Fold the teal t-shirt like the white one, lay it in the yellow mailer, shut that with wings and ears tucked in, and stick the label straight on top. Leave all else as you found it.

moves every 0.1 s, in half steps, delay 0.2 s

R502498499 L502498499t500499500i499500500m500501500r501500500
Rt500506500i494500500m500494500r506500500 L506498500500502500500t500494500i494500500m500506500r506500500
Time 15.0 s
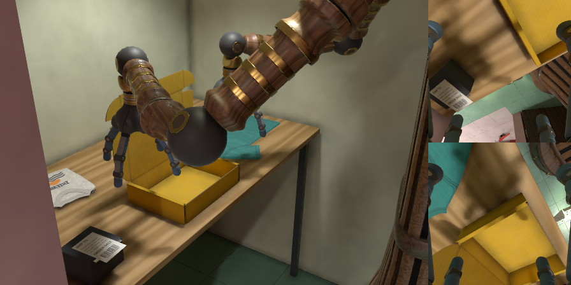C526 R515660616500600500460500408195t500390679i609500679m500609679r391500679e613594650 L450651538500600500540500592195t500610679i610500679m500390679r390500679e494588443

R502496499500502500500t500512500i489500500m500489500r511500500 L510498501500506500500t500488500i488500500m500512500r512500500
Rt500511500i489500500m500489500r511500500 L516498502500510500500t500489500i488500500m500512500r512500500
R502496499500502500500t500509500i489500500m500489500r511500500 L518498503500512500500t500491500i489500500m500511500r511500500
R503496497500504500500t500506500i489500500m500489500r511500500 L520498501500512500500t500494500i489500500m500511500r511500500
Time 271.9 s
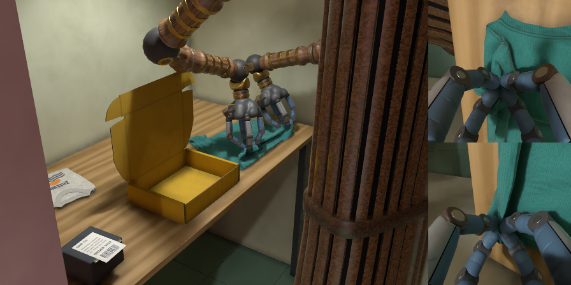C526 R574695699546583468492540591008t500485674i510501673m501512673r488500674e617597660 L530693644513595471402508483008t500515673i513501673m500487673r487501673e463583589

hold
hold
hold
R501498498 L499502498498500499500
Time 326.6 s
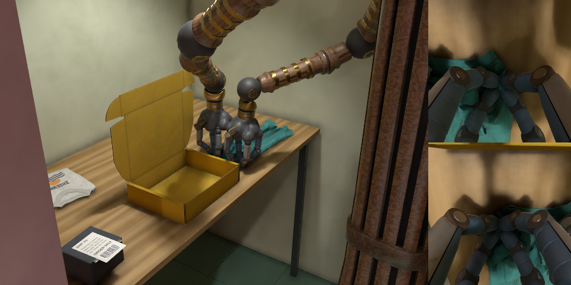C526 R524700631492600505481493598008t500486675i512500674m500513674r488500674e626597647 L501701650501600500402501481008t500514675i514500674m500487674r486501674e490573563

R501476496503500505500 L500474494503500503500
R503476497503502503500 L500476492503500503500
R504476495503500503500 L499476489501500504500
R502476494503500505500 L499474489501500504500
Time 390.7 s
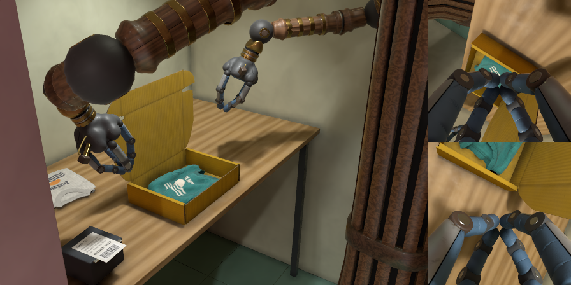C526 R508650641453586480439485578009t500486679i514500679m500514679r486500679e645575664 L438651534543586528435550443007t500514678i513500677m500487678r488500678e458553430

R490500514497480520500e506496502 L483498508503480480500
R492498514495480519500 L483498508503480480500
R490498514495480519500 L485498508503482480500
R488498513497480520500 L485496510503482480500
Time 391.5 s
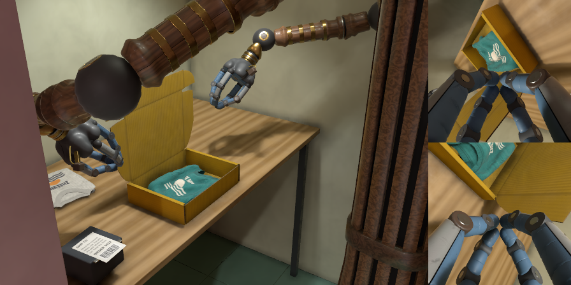C526 R503650646440569460426470560009t500486679i514500679m500514679r486500679e647578662 L431651539557570544470567432009t500514679i514500679m500486679r486500679e459562437

R487500509497480518500 L487498511503482480500
R487500509497480520500 L488498513503482480500
R487500509497482520500 L489498511503482482500
R487500509497482518500 L490498512503484482500
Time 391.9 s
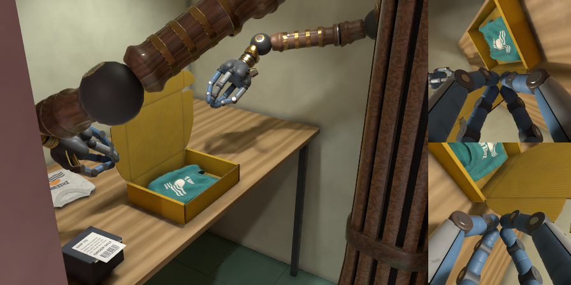C526 R499649648438558448422459548009t500486679i514500679m500514679r486500679e641585657 L427650542560558555493572431009t500514679i514500679m500486679r486500679e459568442

R487500509498482516500 L490496512503484482500
R487500509498484516500 L490498514503484482500
R487500509498484516500 L492498514502484484500
R488500507496484515500 L494498513502484484500
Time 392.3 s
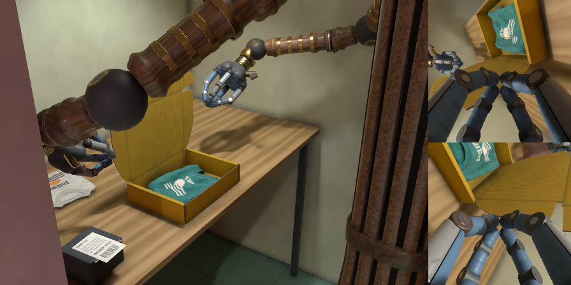C526 R496649650438550439422451539009t500486679i514500679m500514679r486500679e635588655 L425650545560550562510573432009t500514679i514500679m500486679r486500679e460571444

R488498505496486515500 L495496511502484484500e500512516
R488498505498486514500 L494496513502486484500
R488500505499486512500 L494496513502488486500
R488500505499488512500 L495498511501488488500
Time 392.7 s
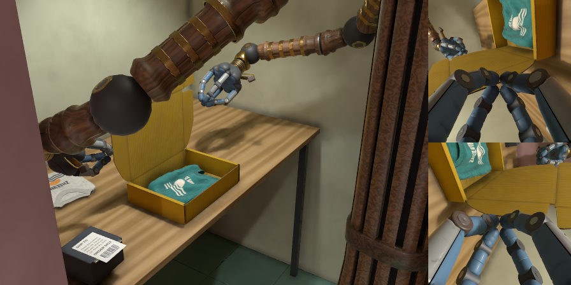C526 R492649651441541431424443531009t500486679i514500679m500514679r486500679e625589654 L422649548558541570527571435009t500514679i514500679m500486679r486500679e461574447

R488500505499488512500 L495498509501488488500
R491498504497488512500 L497498510503488488500
R491498502497490510500 L499498510503490490500
R494498500500492508500 L500496508500492492500
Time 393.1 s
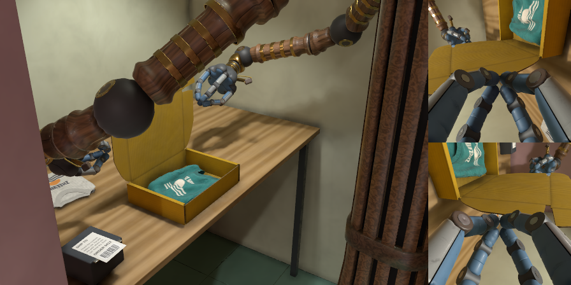C526 R489649652444534424427436525009t500486679i514500679m500514679r486500679e614588654 L420649550556535575539569439009t500514679i514500679m500486679r486500679e462577449

L501496504
R502498501499498502500 L501498502501498498500
L504498501
hold
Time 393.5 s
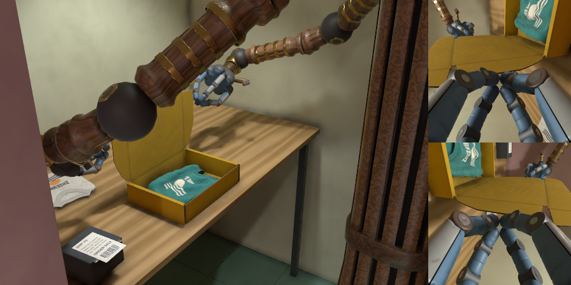C526 R488649652447531421429433522009t500486679i514500679m500514679r486500679e606586654 L419649552554532578546567441009t500514679i514500679m500486679r486500679e463579450

R504498499
hold
hold
R506498500
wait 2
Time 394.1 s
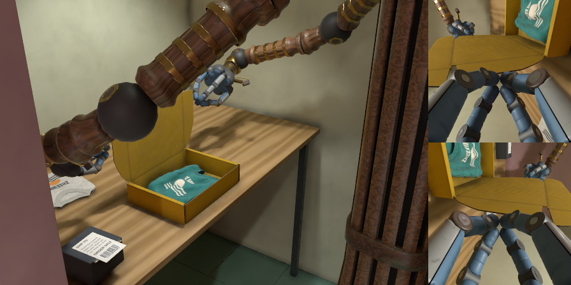C526 R488649653447531421429433522009t500486679i514500679m500514679r486500679e605586653 L420649552554531578546567442009t500514679i514500679m500486679r486500679e463579450

hold
R499498489500502500500 L502496501502500501500
R495496480500504500500e506502500 L499494504
R496496478 L504496507
R496498484 L511496511
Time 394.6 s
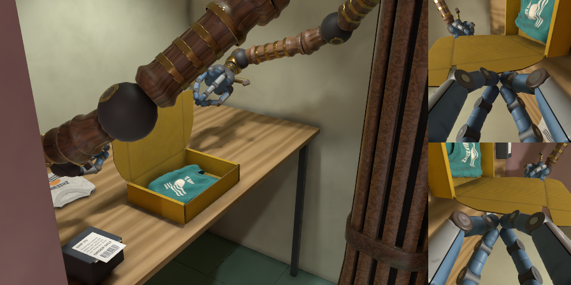C526 R488649652446531421429433522009t500486679i514500679m500514679r486500679e606586653 L419649552554531578546567442009t500514679i514500679m500486679r486500679e463579451

R495500486 L513498514
R494498486 L511498513
R494498486 L511498511
R495498486 L511496511e494498507
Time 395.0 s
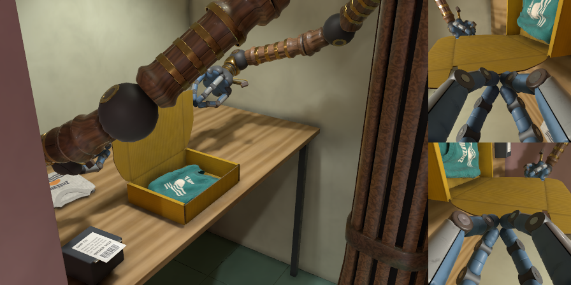C526 R486649648446531422429433523009t500486679i514500679m500514679r486500679e608587653 L420649554554531578546567442009t500514679i514500679m500486679r486500679e463579451

R497498489 L510496509e491496510
R498498491 L509496507
L507498504
R503498497 L507498504
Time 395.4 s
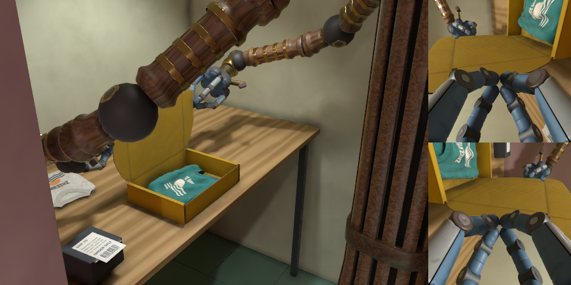C526 R484649645446531422429433523009t500486679i514500679m500514679r486500679e607588652 L422648557554531578546567442009t500514679i514500679m500486679r486500679e463579451

R505498495 L508498500
R510498492 L510498494
R513498491 L512498493
R515498492m501501499 L515496492
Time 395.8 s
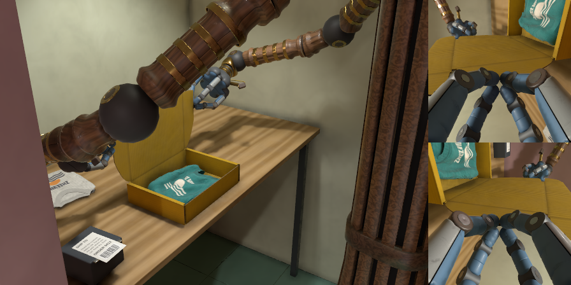C526 R484649645445531422429433523009t500486679i514500679m500514679r486500679e607588652 L423649558554531578546567442009t500514679i514500679m500486679r486500679e464580451

R515498490 L517498492
R515498490 L519498493
R517500490 L519500491500502500500
R518500488 L517500490
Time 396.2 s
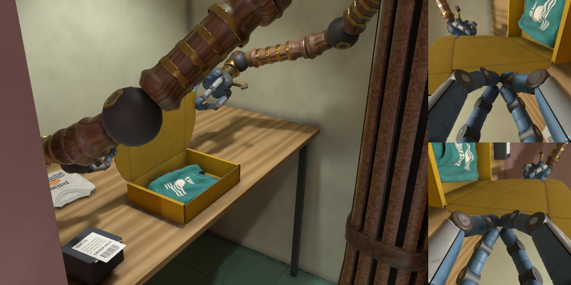C526 R486649642445531422429433523009t500486679i514500679m500514678r486500679e612590651 L426649556554531579546567442009t500514679i514500679m500485679r486500679e466581447

R515500490m500500501 L516498494
R510498492m500499501 L512498495
hold
R504500499 L506498500
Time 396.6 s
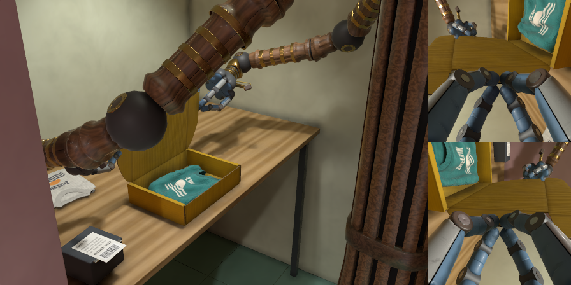C526 R489649640445531422429433523010t500486679i514500679m500515679r486500679e616592650 L429649554554531578546567442009t500514679i514500679m500485679r486500679e468581445

hold
L504498501
Rm500499499
R502498499
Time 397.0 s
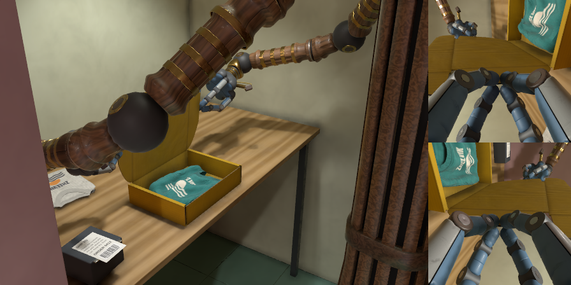C526 R489649640445531422429433523009t500486679i514500679m500515679r486500679e616592650 L429649554554531578546567442009t500514679i514500679m500486679r486500679e468581445

R503498497 L506498502
R501498496m500499499 L505498504e493496504
R501498496e492494506 L507498504m501501500e493496504
R504498495 L508498502
R504498495m501499500 L508498502m501500501
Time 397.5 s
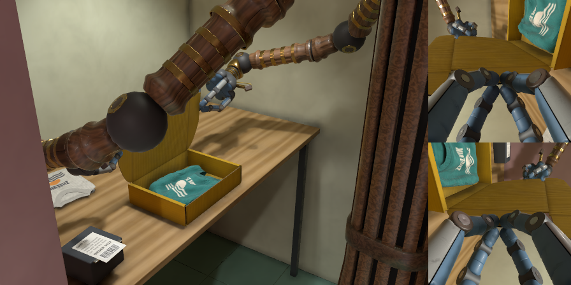C526 R489649639445531422429433523009t500486679i514499679m500514678r486500679e616592650 L429649554554531578546567442008t500514679i514500679m500486678r486500679e468581444

R504500493i500501500 L510498501
R507500491 L511498499m500499501
R509500490 L513500499i500499500
R510498488m501500500 L515498500
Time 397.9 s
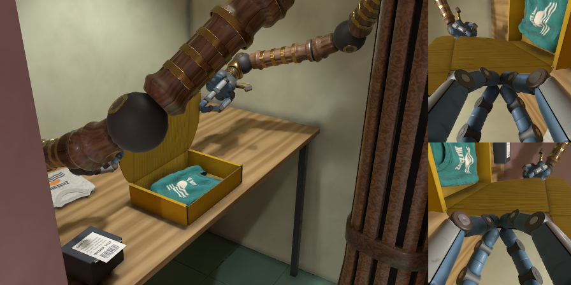C526 R489649638445531422429433523009t500486679i515499679m500514679r486500679e617592650 L431649554554531578546567442009t500514679i514501679m500486679r486500679e469581443

R508498486i500501500 L517498498
R508498486 L519498499
R510500486i499502499 L519498497m501500499
R512498487r501499500 L519498497
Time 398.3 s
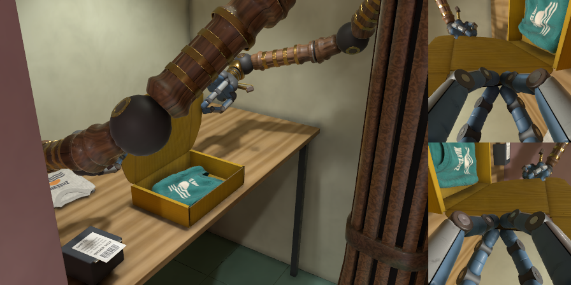C526 R490649636445531422429433523009t500486679i515499679m500514679r485501679e619594649 L433649554554531578546567442009t500514679i514501679m500486680r486500679e470582441

R511498489 L515498498
R508498492r501498500 L513498499i500498500
Ri499503500r502498500 L510498501
R503500497 Li499498499r500500501
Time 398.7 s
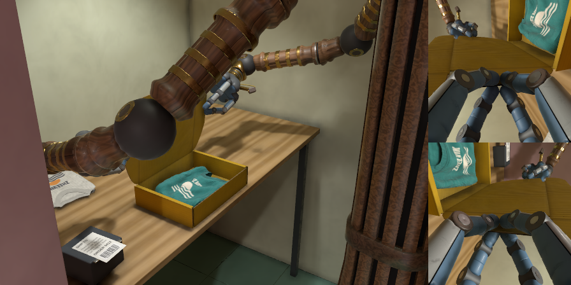C526 R492649634445531422429433523009t500486679i514499678m500514679r485501679e622595648 L436649553554531578546567442010t500514679i515501679m500485679r486500679e472583439

hold
Rr502498499
Ri499502500 Lt500503500i502498499m500498500r497501500
R501498498 L501498502i503498500m500497500r496501500
R498498499r502497499 L497498503i503498500m500496500
R497498503 L495496505m500498500r497501500
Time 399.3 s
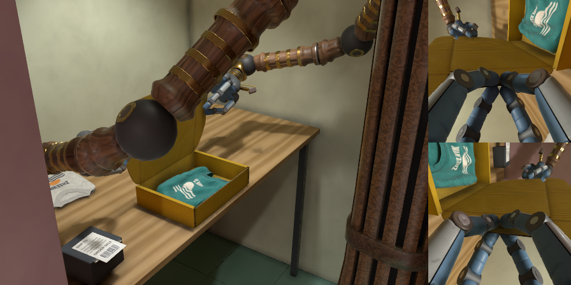C526 R492649634445531422429433523009t500486679i515500679m500514679r486501679e621595648 L436649553554531578546567442011t500516679i515500678m500485679r485499679e472583440

R496498505 L494496507i501501500r499501499
R494498507i498502499 L495498509i500501500r501500499e486494515
R493498509r502497498 L495498511r501500500
R494498507 L495498511
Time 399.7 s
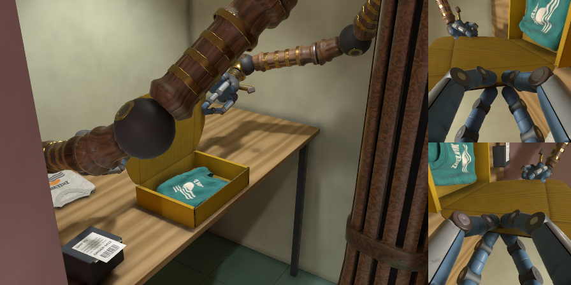C526 R491649634446531422429433523009t500486679i515500679m500514679r486500679e620595648 L435649554554531578546567442016t500517679i518499679m500482679r482500679e471583441

R496498507 L499496512
R498498506 L502496509
Rm500499500 L504498507
R502498501i498501499
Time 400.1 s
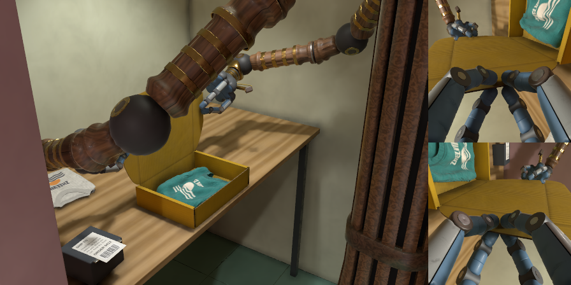C526 R489649636446531422429433523010t500485679i515500679m500515679r486499679e617594649 L433649557555531578546567442016t500517679i518500679m500482679r482500679e469582443

Rr502499499
Rt500503499i494500497m500495498r505500498 Lt500497500i498500500m500502500r503500500
Rt500511494i484500490m500484490r515500491 Lt500495500i496500500m500504500r505500500
Rt500518489i474500483m500474483r525500484 Lt500495500i496500500m500505500r506500500
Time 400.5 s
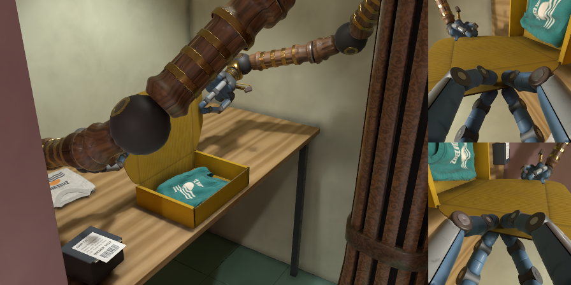C526 R488649636446531422429433523009t500485679i515500679m500514679r486499679e617594649 L433649558554531578546567442016t500517679i518500679m500482679r482500679e469582444

Rt500519488i473501481m501473481r527500481 Lt500494500i495500500m500505500r506500500
Ri475501483 L504496501t500500499i495500500m500500499r501500499
Rr526499482 Lt500495496i494500496m500507496r508500495
Rt500517489 Lt500487492i484500489m500518489r519501488
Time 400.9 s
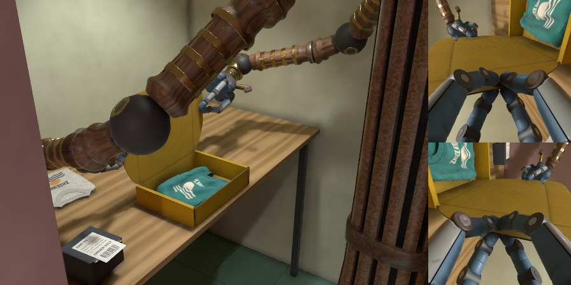C526 R488649636445531422429433523003t500488678i511499677m499511677r488500677e617594649 L433649558554531578546567442009t500513680i515500679m500485680r486500680e469582444

Lt500480488i475500482m501527483r529501481
L502498499t500480488i474499482m501527482r529501480
hold
Lt500482488r528502481
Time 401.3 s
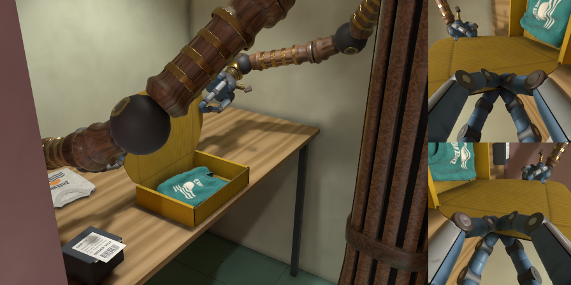C526 R488649636445531422429433523003t500488677i511499677m499511677r488500677e617594649 L434649558554531578546567442003t500511678i511500677m499488678r488499678e469582444

Ri476503484r525498482 Li476499483
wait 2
R504498501501506502500 L502498501500494500500
R501498502501512502500m502475483r526497482e518506497 L500496500500488500500
R501498502500518500500 L500496500499482502500m502526482r528503480
R501498504500522500500 L499496502499478502500
